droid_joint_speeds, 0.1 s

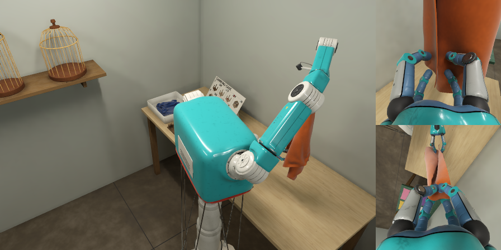R joints 134 22 -104 39 141 -105 48, 480 -33 707, 1 1 -100, 100 -9 1, 0, tips 0 -7 123, 6 0 125, 0 6 125, -8 0 125. L joints 8 11 -34 106 -145 20 -66, 464 -5 330, 69 -72 -5, -50 -53 69, 40, tips 0 27 123, 26 0 123, 0 -27 123, -26 0 123. Torso joints 671. Base. Camera -420 -893 1353, 26 76 -59, 94 -34 -2

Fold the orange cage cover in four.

[0.00, 0.00, 0.00, 0.00, 0.00, 0.00, 0.00, 1.00, 0.000, 0.000, 0.000, 0.000, 0.000, 0.000, 0.000, 0.000, 0.000, 0.000, 0.000, 0.000, -0.02, 0.04, 0.04, 0.10, 0.02, 0.07, 0.02, 0.68, 0.000, 0.000, 0.000, 0.000, 0.000, 0.000, 0.000, 0.000, 0.000, 0.000, 0.000, 0.000, 0.000, 0.000, 0.000, 0.00]
